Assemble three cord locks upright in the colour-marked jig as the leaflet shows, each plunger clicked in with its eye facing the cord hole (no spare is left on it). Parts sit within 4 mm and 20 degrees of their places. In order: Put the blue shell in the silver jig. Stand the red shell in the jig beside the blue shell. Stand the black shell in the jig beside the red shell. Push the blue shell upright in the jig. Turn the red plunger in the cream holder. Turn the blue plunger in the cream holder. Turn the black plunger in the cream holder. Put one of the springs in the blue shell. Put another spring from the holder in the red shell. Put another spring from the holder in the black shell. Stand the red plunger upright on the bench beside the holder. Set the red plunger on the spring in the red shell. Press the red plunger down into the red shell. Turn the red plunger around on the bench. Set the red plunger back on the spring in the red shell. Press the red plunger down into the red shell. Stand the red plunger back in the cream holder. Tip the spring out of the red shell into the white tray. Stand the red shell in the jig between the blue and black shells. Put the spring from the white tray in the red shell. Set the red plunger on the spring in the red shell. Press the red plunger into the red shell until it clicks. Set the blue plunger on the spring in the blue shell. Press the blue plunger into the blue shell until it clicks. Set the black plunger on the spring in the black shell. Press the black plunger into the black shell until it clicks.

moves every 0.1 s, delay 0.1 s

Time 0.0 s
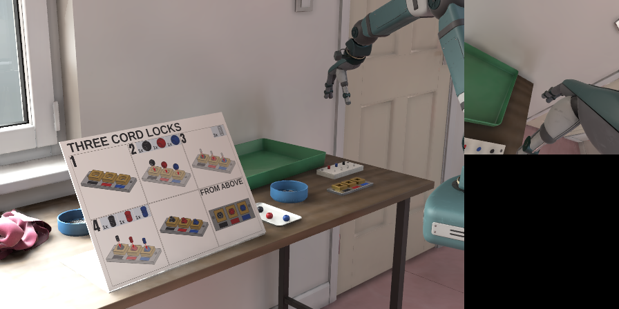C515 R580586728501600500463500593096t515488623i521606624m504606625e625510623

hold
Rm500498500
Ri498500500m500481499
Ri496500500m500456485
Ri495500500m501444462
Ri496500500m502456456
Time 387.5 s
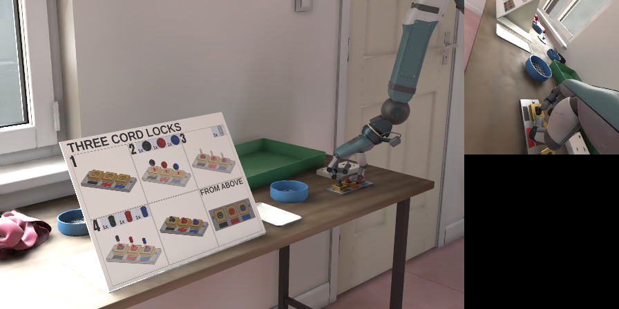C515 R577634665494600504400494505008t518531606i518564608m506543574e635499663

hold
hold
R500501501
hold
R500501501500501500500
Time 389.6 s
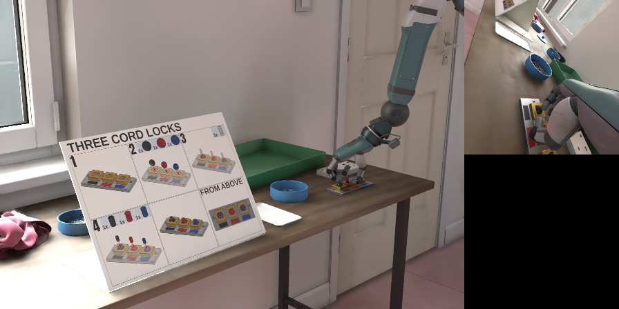C515 R577635666494600504400494506007t518531606i518563606m506543574e634500664

R500505501
Ri499502503
hold
Ri499503504
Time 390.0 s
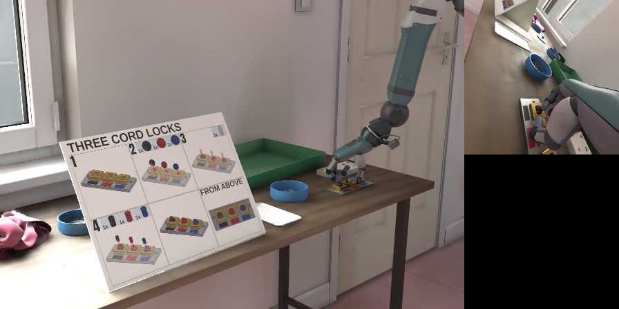C515 R577635666494600504400493506007t518531606i518562606m506543574e634500664

hold
Ri499504504
R501503501i499504504
R501502501i499504505
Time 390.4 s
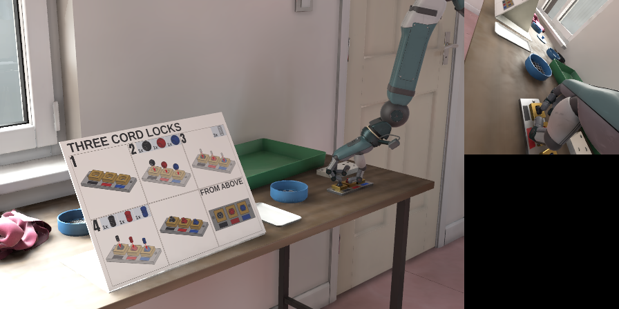C515 R577635666494600504400493506007t518531606i518562607m506543574e634500664

R501501501i499505505
R501501500
R501501500
R501500501
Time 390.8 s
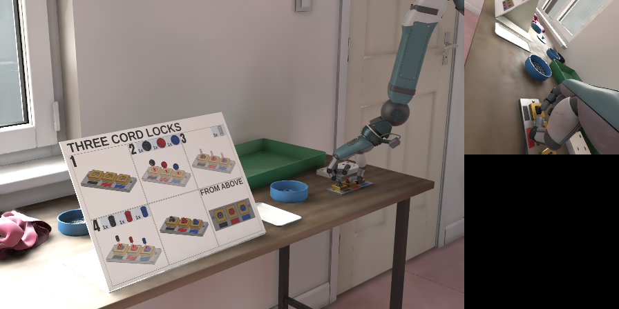C515 R577634665494600503400494505008t518531606i518564609m506543574e635499663

R501499501i499504502
R500499501i499503501
R500497501
R500495501i499501499
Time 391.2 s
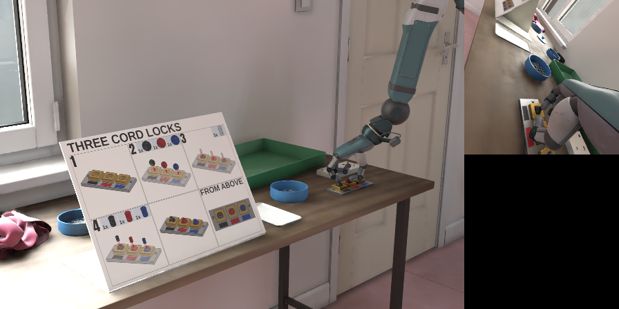C515 R577633666494600504400494505009t518531606i517567611m506543574e636498663

R500493500i500498498
R500492500i501497498
Ri501497498
hold
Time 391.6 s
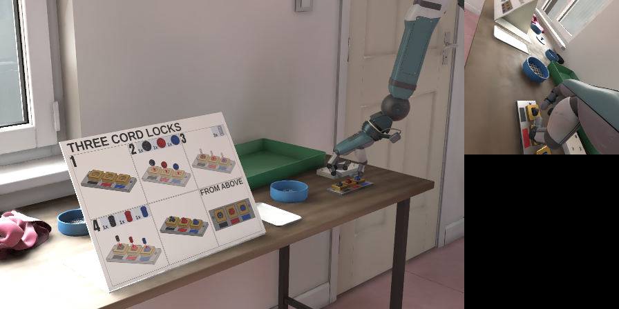C515 R578631666494600504400494505008t518530606i518565608m506543574e637496663

hold
R505500505500501500500
R511501510500503500500
R515502514500504500500
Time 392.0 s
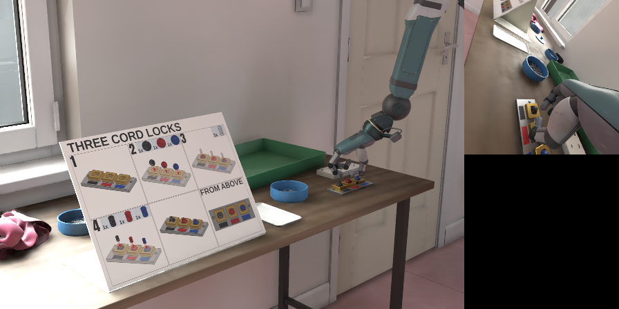C515 R580631668494600504400494507008t518530606i518564608m506543574e638496664

R516504515500504500500
R511506510
R504508504
R501507501
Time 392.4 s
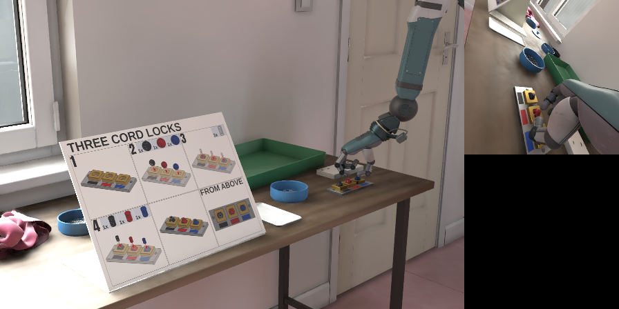C515 R584633672494600504401494511008t518530606i518564608m506543574e637497667

R500505501
hold
R500502501
hold
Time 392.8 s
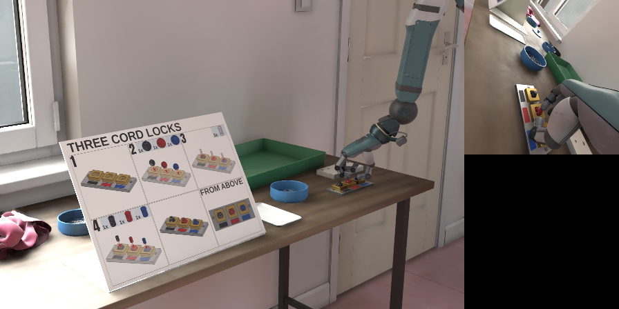C515 R584635672494600504401494511008t518530606i518563607m506543574e636498667

R501501500i499500501
hold
R501501500
R501501500i499501501
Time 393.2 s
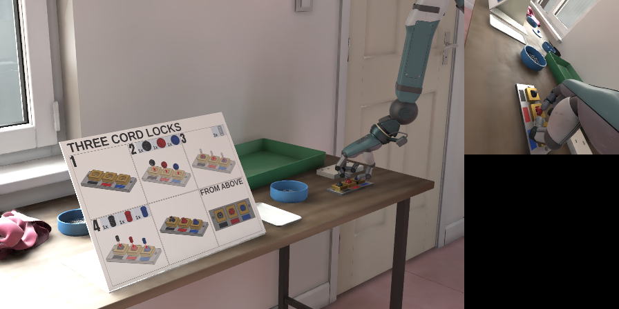C515 R584635672494600504401494511007t518531606i518563607m506543574e636498667

hold
R501501500
hold
Ri499501502
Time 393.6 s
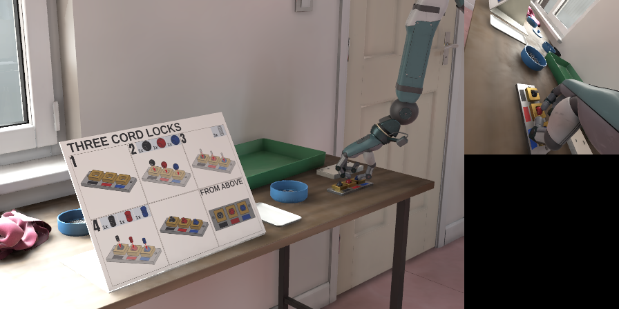C515 R585635672494600504401494511007t517531606i518563607m506543574e636498667

hold
hold
hold
R501500500i499502501
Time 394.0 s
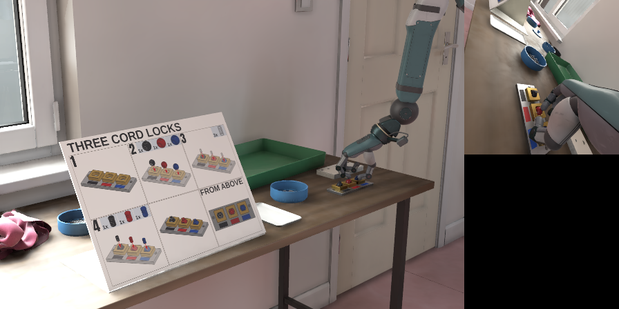C515 R585635672494600504401494511007t517531606i518563608m506543574e636498667

R501499500
R500499501
R500497501
R500496500
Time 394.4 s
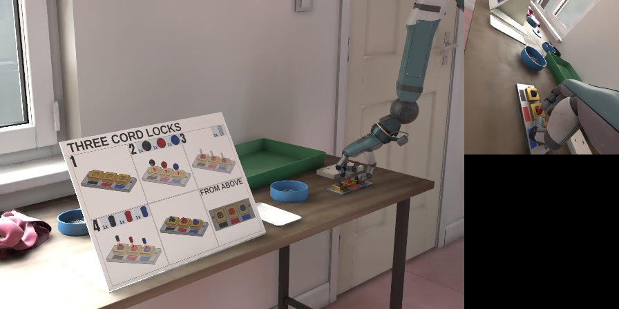C515 R585634672494600504401494511008t517531606i517565609m506543574e637497667

R500494500i500499499
R500493500
R500492500
R500493500
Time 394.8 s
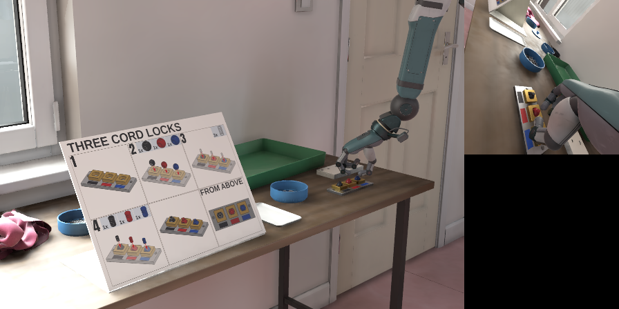C515 R585631672494600504401494511008t517531606i518564608m506543574e639495667

R500496500
hold
hold
R501491500500500502500t499494500i499506500
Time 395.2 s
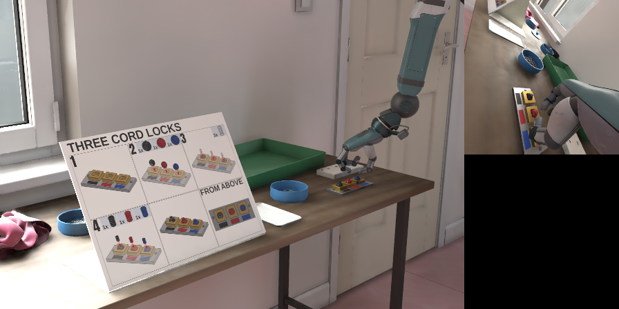C515 R585630672495600504401494511008t517531606i518564608m506543574e640494667

R502482500500501504500t498486502i498515501
R506472499500501509500
R508466499501502513500t499490502
R509468499501501513500t500495500
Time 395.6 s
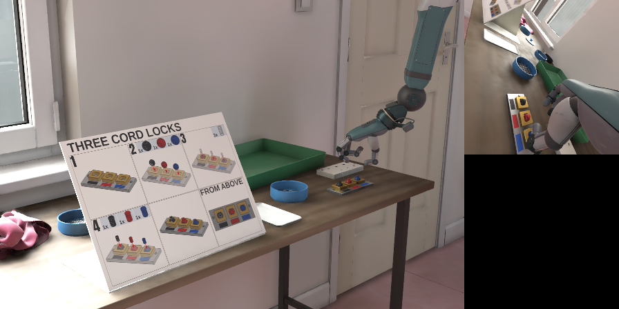C515 R586619671483598505402482513028t516517608i516578609m506543574e647487666

R509475498501501512500t500497500
R509486498500501509500
R508495498500501505500
R505499499500500502500
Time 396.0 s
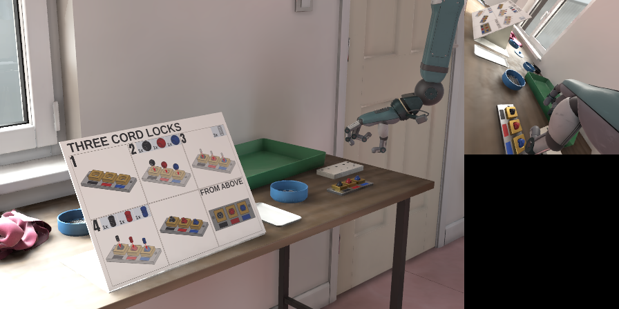C515 R589612671470595505406470514031t516515608i516579609m506543574e651484665

R502500499500500501500
hold
hold
hold
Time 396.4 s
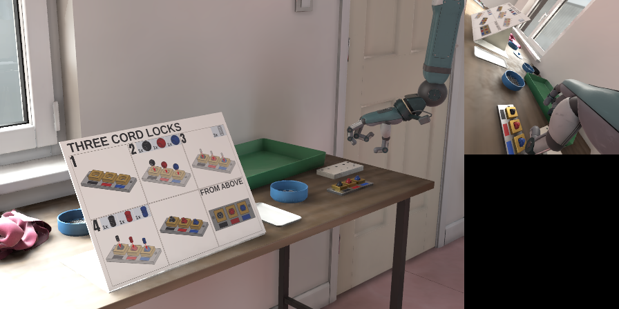C515 R590612670469595505406468514031t516515608i516579609m506543574e651484665

hold
hold
hold
hold
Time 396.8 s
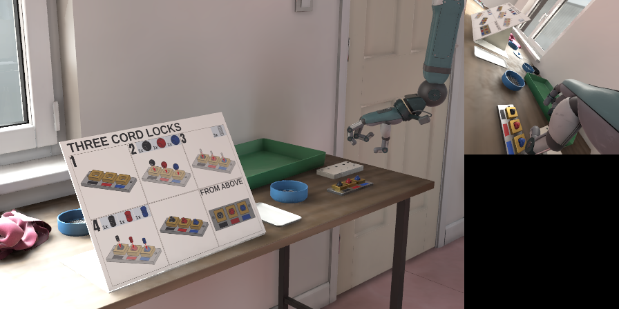C515 R590612670469595505406468514031t516515608i516579609m506543574e651484665

hold
hold
hold
hold
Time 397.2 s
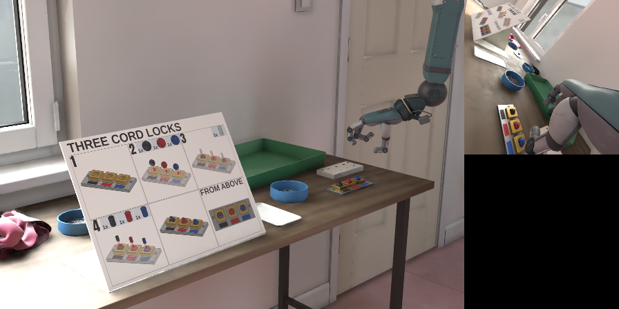C515 R590612670469595505406469514031t516515608i516579609m506543574e651484665

done
